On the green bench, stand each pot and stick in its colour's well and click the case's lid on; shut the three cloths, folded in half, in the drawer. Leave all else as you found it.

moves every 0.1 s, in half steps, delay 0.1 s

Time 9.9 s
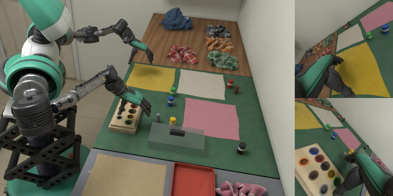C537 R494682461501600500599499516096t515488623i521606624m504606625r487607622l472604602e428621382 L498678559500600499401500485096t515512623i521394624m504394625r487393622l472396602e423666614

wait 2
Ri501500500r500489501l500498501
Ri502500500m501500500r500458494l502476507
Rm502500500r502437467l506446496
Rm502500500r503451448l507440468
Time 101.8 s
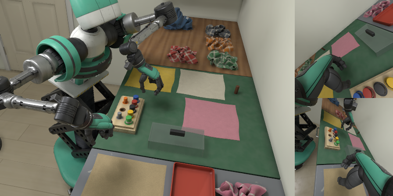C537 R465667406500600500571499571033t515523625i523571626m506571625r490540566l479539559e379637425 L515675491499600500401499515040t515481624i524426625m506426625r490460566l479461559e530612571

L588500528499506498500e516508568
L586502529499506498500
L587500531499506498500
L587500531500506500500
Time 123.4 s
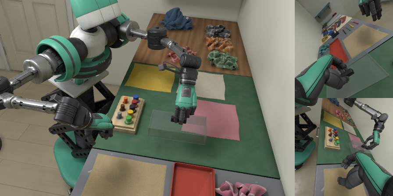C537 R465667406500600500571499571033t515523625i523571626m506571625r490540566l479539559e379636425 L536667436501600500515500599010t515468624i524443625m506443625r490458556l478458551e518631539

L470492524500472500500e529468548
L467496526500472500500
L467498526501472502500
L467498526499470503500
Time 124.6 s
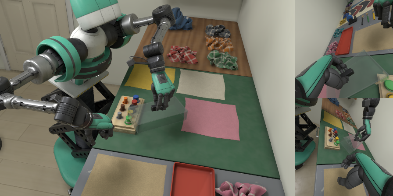C537 R465667406500600500571500571033t515523625i523571626m506571625r490540566l479539559e379637425 L516665451500600499457501590010t515468624i524443625m506443625r490458556l478458551e524612558

L467496526500472500500
L466498525501472502500
L466498525501472502500
L466498525500472500500e478472493
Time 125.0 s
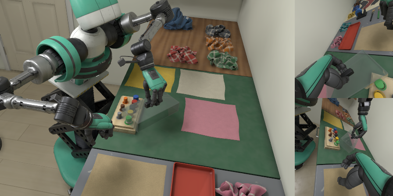C537 R465667406500600500571500571033t515523625i523571626m506571625r490540566l479539559e379637425 L510665457500600499439501579010t515468624i522443625m505443625r490457556l478458551e522607558

L467496526500472500500e477470494
L467496526500472500500
L467500526503472501500
L469498525503472501500
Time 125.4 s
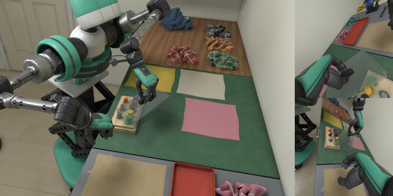C537 R465667406500600500571500571033t515523625i523571626m506571625r490540566l479539559e379636425 L502665463500600499422501563010t515468624i522443625m505443625r490457556l478458551e517601556

L466498525500472500500
L466496525500472500500
L467496526500472500500
L467498526500472500500
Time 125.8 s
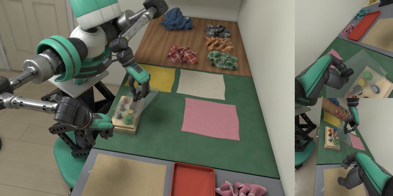C537 R465667406500600500571500571033t515523625i523571626m506571625r490540566l479539559e379636425 L496665467500600500412500548010t515468624i522443625m505443625r490457556l478458551e513599554

L467500526501472502500e473484484
L468500524503472501500e476492482
L473502520502474499500e489506479
L478510517500478500500e498516479
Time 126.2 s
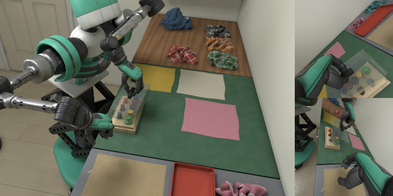C537 R465667406500600500571500571033t515523625i523571626m506571625r490540566l479539559e379636425 L489665472500600500404500529010t515468624i522443625m505443625r490457556l478458551e509596552

L485516514500484500500e503516483
L489524509501492502500e507520486
L493524504e511524488
L497526502e514528488
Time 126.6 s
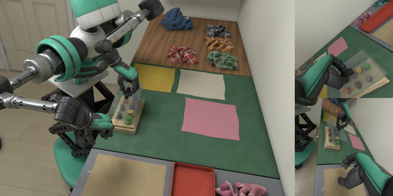C537 R465667406500600500571500571033t515523625i523571626m506571625r490540566l479539559e379637425 L486669475500600500402500517010t515468624i522443625m505443625r490457556l478458551e510601547

L498526501t502472488e513524491
L500522500e511522491
L500518500e513522494
L500512500e513524494
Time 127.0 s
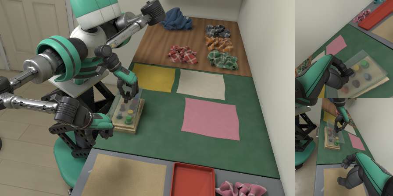C537 R465667406500600500571500571033t515523625i523571626m506571625r490540566l479539559e379636425 L485674476500600500402499518010t515468624i522443625m505443625r490457556l478458551e512606545

L501506502e506516494
Le503508498
hold
hold
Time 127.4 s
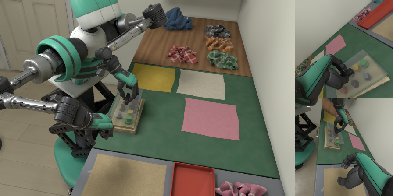C537 R465667406500600500571500571033t515523625i523571626m506571625r490540566l479539559e379637425 L486676476500600500402500517010t515468624i522443625m505443625r490457556l478458551e513608545

hold
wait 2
L500500500499502498500e505512497
Le511518498
L501502502499504498500
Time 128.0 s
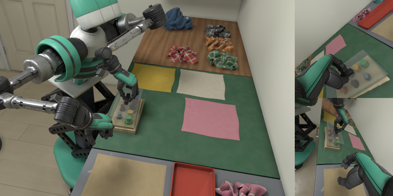C537 R465667406500600500571500571033t515523625i523571626m506571625r490540566l479539559e379637425 L485676476500600500402500518010t515468624i522443625m505443625r490457556l478458551e514609545

L501502502e507512500
L501502502499502498500
hold
hold
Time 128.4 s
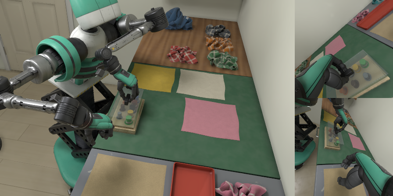C537 R465667406500600500571500571033t515523625i523571626m506571625r490540566l479539559e379637425 L486677476501600499402501520010t515468624i522443625m505443625r490457556l478458551e515612545

hold
L500500500
L500502500
L500504500
L498506501t501472488
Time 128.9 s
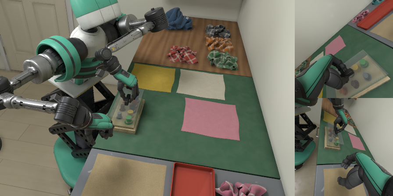C537 R465667406500600500571500571033t515523625i523571626m506571625r490540566l479539559e379637425 L486677476501600499402501520010t515468624i522443625m505443625r490457556l478458551e515612544

L498506501
L500506500
L500506500
L500506500e509516499
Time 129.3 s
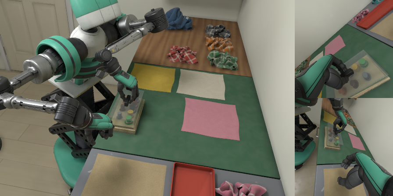C537 R465667406500600500571500571033t515523625i523571626m506571625r490540566l479539559e379637425 L486679476501600499402501520010t514468624i522443625m505443625r490457556l478458551e516613544

L500504500e511522498
L501502502e509518499
Le504510499
hold
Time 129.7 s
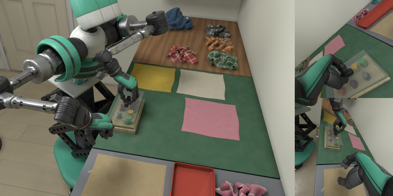C537 R465667406500600500571500571033t515523625i523571626m506571625r490540566l479539559e379636425 L486680476501600499402501520010t514468624i522443625m505443625r490457556l478458551e517616544

hold
L500504500
L500506500
L500508500
hold
L500510500
